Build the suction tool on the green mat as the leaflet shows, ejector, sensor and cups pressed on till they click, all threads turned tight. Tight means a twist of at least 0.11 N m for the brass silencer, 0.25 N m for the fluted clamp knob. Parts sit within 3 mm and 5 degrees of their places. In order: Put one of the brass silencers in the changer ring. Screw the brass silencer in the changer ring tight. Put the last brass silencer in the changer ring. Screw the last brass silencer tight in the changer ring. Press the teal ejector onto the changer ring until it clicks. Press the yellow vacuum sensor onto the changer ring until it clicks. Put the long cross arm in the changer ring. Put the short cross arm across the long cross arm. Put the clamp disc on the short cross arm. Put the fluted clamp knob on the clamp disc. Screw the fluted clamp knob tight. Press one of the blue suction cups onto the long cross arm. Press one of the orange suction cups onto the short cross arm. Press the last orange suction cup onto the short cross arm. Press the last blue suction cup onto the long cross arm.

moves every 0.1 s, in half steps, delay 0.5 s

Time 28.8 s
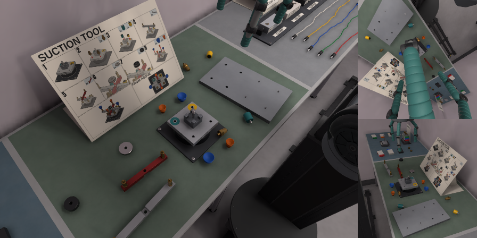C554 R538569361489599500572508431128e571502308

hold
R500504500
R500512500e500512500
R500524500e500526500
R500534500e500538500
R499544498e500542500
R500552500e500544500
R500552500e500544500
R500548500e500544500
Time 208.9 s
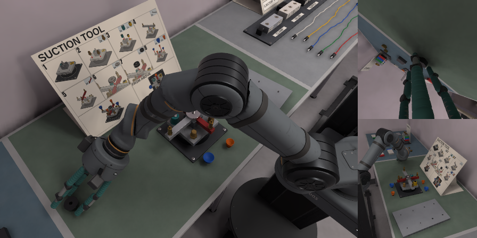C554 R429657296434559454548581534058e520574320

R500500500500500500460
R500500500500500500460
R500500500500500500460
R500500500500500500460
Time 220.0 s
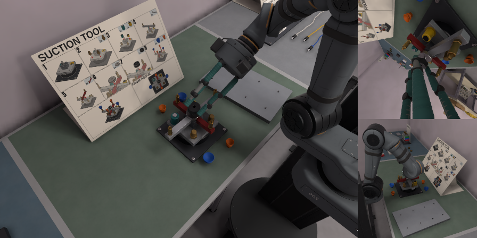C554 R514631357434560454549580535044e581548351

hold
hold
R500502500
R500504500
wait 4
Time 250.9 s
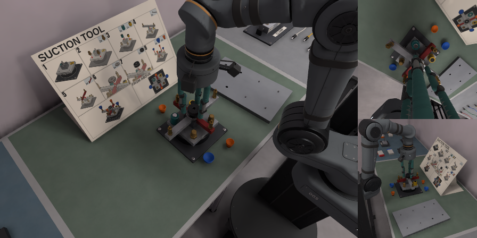C554 R514635357499600501422499563044e567548334

R500500500498476501500
R500500500500496500500
hold
R500500500500502500460
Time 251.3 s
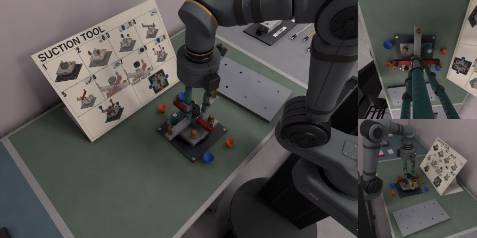C554 R514635357500600501401500483044e568548338

R500500500500502500460
R500500500500500500460
R500500500500500500461
hold
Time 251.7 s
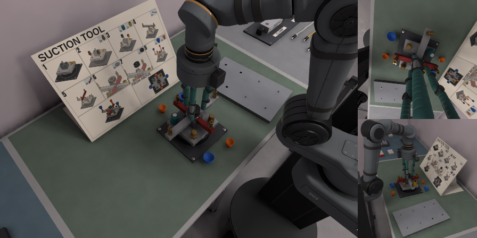C554 R514635357500600501404500472044e568548339

hold
hold
hold
R501500502500506500500
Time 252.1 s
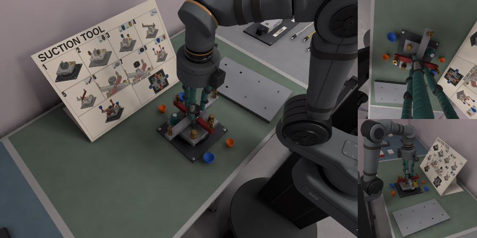C554 R514635357500600500404500473035e568548338

R501500502500546500500
R501500502500588500500
R501500502500606500500
R501500502500610500500
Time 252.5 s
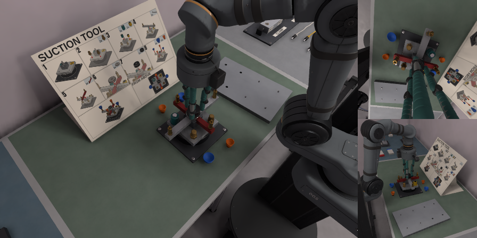C554 R514635357500600500404500473035e568548338

R501500502500610500500
R501500502500610500500
R501500502500610500500
R500500500500610500500
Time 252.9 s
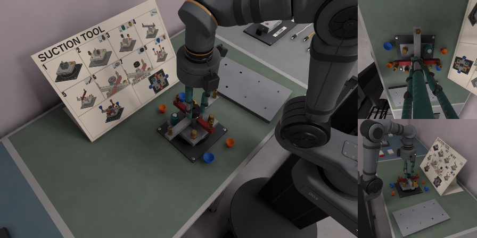C554 R514635357500600500406500535035e567548336

R500500500500608500500
R500500500500608500500
R500500500500610500500
R500500500500610500500
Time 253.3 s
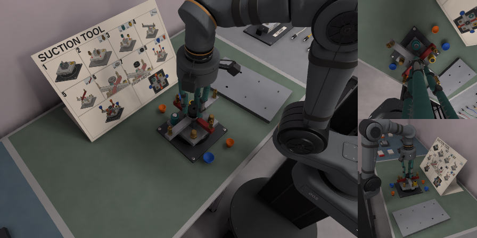C554 R514635357500600500462499593035e566548333

R500500500500610500500
R500500500500610500500
R500500500500610500500
R500500500500610500500
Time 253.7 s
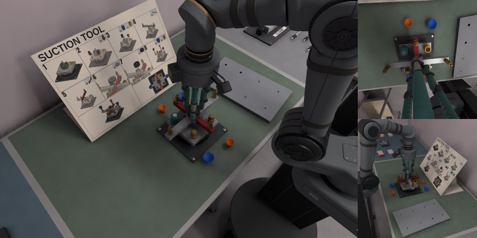C554 R514635358500600500542500591035e564548329

R498498501500610500500
R498498501500610500500
R498498501500608500500
R498498501500608500500
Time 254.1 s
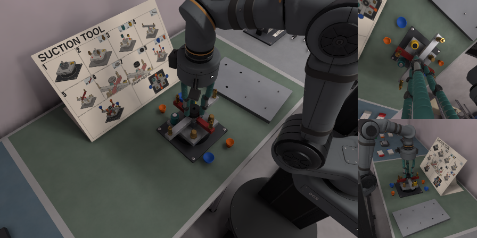C554 R515635358500600501592500540035e562548326

R498498501500610500500
R498498501500610500500
R498498501500610500500
R498498501500606500500
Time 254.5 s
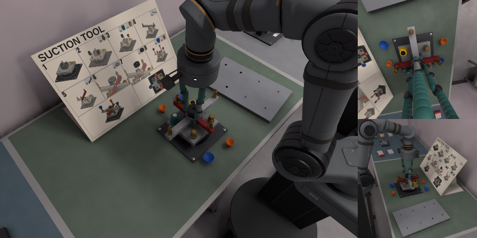C554 R515635357500600501592500460035e560549323

R499498502500586500500
R499498502500562500500
R499498502500542500500
R499498502500530500500
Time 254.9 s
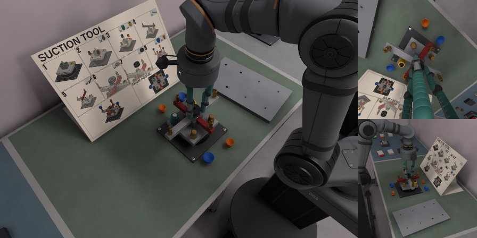C554 R515635357500600501533501406035e559549321

R499498502500522500500
R499498502501518502500
hold
hold
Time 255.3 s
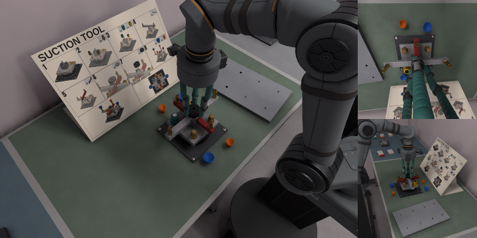C554 R515635357500600500484500401035e558550320

R499498502500506500511
hold
hold
hold
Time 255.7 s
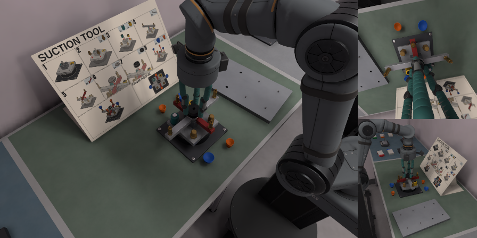C554 R515635357500600500476500403035e558550319

hold
hold
hold
hold
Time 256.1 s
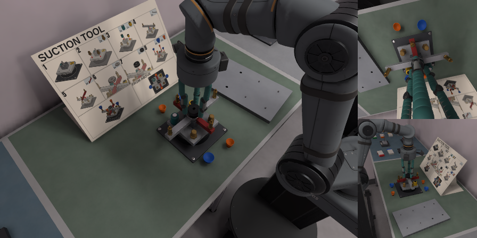C554 R514635357500600500474500403045e558550320

R500492500500498500500
R501482498501496502500
R505466495502486506500
R509454487501472512523
R514454477504454520500e562484468
R522462467505438526500
R525476462511428530500
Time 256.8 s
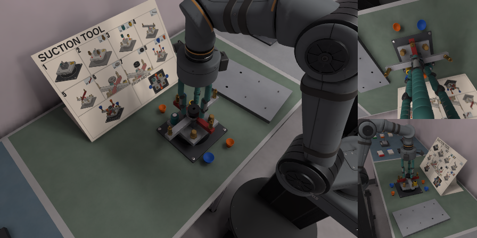C554 R514633357499600501475500403046e559550319

R525488462513426532500e569502435
R521496465516434527500e544508436
R517498472517446522500e517506437
R516500475516452520500e500502440
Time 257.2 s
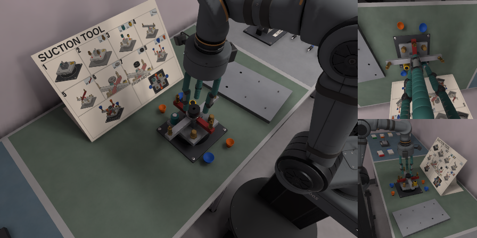C554 R517625354488599501501501400055e571547312

R518500474518452520500e492500442
R519500472523450523500e492500444
R520500469527446523500e497498451
R522506469534444526500e499496459
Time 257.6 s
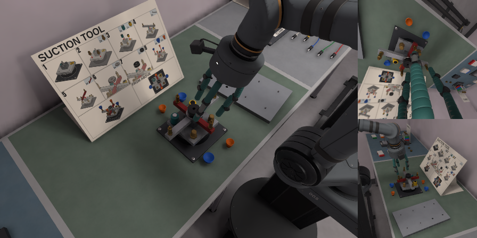C554 R522623345464593500551520416069e582548297

R524516466537442529500e507496473
R521536471536450525500e515494496
R520560476533460520500e521494521
R513578482527470515500e521498546
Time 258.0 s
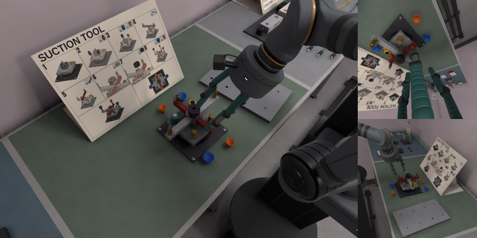C554 R525622340450587498570539440069e580548285

R509588487520478511500e519506565
R504580491514486506500e513512569
R500566494511490503500e510514557
R499544496e506510536
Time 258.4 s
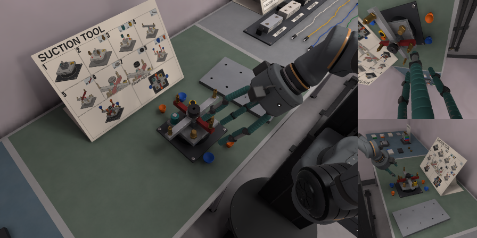C554 R529628333434575497574565483069e583547284

R498524499
R498508501
hold
R500500500
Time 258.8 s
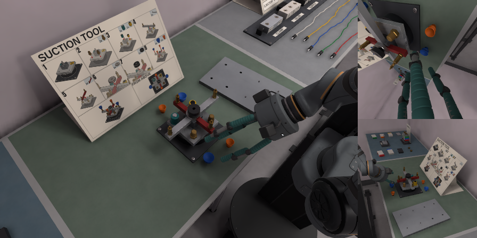C554 R530645330427568496568573503069e586549299

hold
hold
R496504499500500500483
R491512498
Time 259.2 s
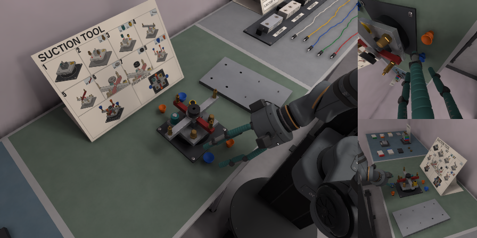C554 R530649330427568496568573506069e586550302

R485520498
R483524499
R482522497
R485518498
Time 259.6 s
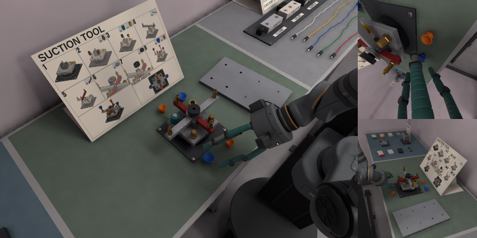C554 R529650330427569496568573506069e586550302

R489514499e498510509
R494510500e503508503
R498504501
hold
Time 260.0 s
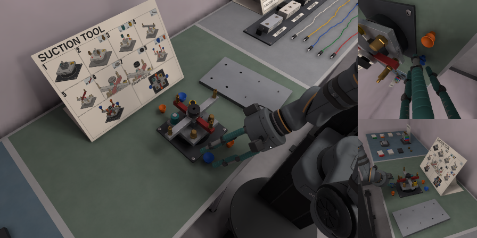C554 R525655330427568496568573506052e584552307

hold
R500500500500500500460
R500500500500500500460
R500500500500500500460
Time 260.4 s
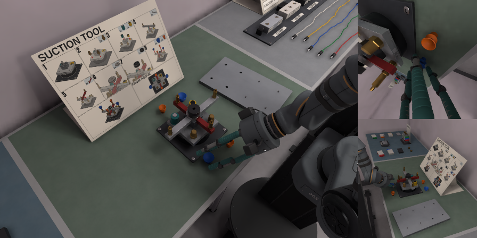C554 R524657330427568496568573506052e584553309

R500500500500500500460
R500500500500500500461
hold
hold
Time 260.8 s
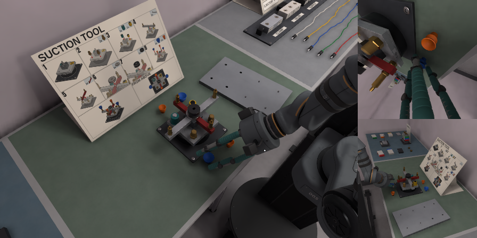C554 R524657330427568496568573506044e584553309

hold
hold
hold
hold
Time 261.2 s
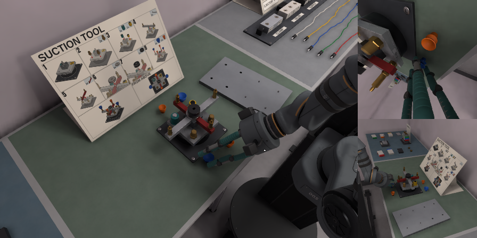C554 R524657330427568496568573506032e584553309

hold
hold
hold
hold
